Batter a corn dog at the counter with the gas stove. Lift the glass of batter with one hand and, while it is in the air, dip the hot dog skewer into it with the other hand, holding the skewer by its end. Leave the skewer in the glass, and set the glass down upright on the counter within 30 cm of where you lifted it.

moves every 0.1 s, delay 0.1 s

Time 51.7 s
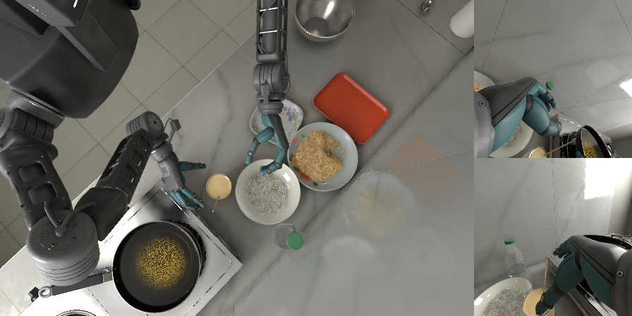C580 R473712266566572479497474403096t515487623i521603625m504607625r488607621e425632232 L511688277441530425419479555031t515476624i521430625m504430625r488430622e512643412

hold
hold
L500499500
R500495500e500495500 L500495500e500495500
R500487500e500487500 L500487500e500487500
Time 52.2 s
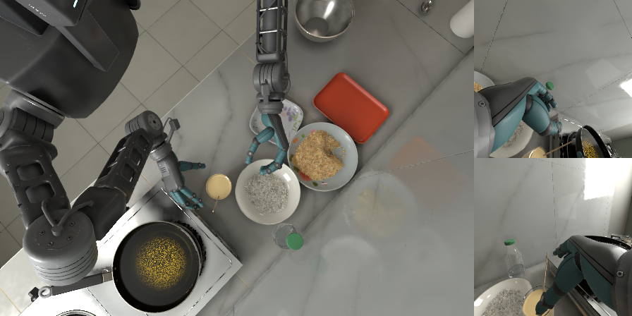C580 R473711266566572479497474403096t515487623i521603625m504607625r488607621e425630233 L511687277441530425419479555031t515476624i521430625m504430625r488430622e512643412

R500479500e500480500 L500479500e500479500
R500475500e499476500 L500475500e499473499
R500474500e497475500 L500474500e498470498
R500478500e498478500 L500478500e499475499
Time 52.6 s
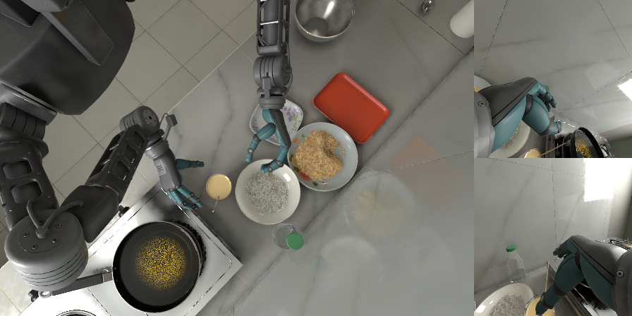C580 R473701266566572479497474403096t515487623i521603625m504607625r488607621e425622233 L511678277441530425419479555031t515476624i521430625m504430625r488430622e512635412

R500481500e500481500 L500481500e500480500
R500485500e503484501 L500485500e502488501
Re504491501 Le502496501
R500499500
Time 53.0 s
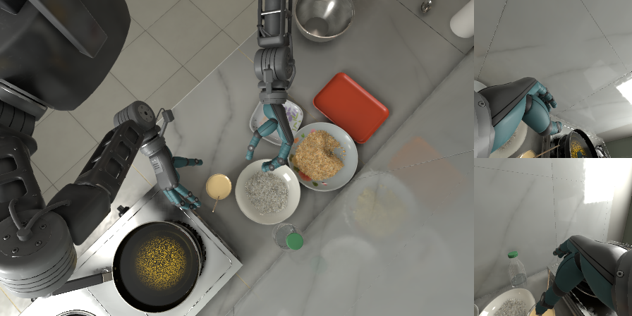C580 R473694266566572479497474403096t515487623i521603625m504607625r488607621e424613233 L511670277441530425419479555031t515476624i521430625m504430625r488430622e512626412

hold
L500499500
hold
hold
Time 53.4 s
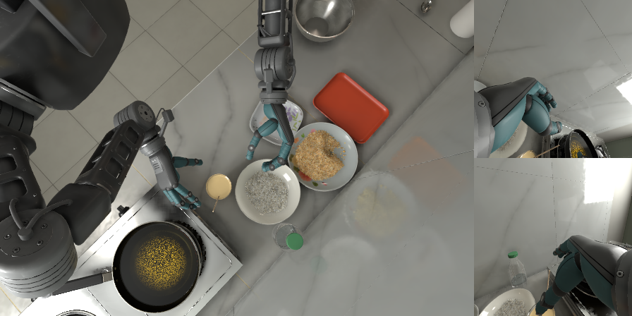C580 R473694266566572479497474403096t515487623i521603625m504607625r488607621e425613233 L511670277441530425419479555031t515476624i521430625m504430625r488430622e512626412

hold
hold
hold
hold
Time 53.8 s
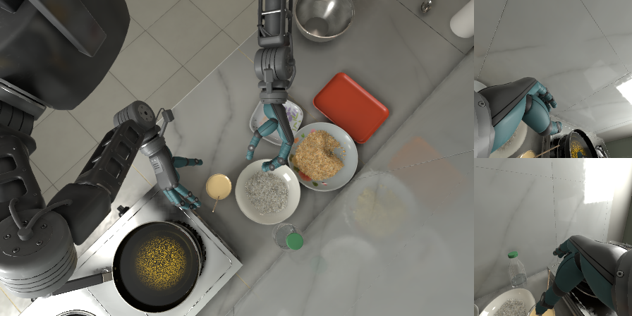C580 R473694266566572479497474403096t515487623i521603625m504607625r488607621e425613233 L511670277441530425419479555031t515476624i521430625m504430625r488430622e512626412

hold
hold
hold
hold
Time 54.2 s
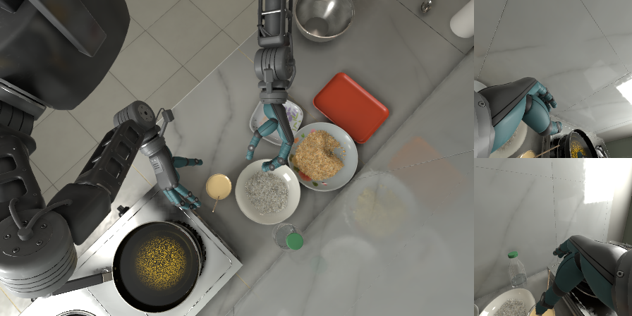C580 R473694266566572479497474403096t515487623i521603625m504607625r488607621e425613233 L511670277441530425419479555031t515476624i521430625m504430625r488430622e512626412

done
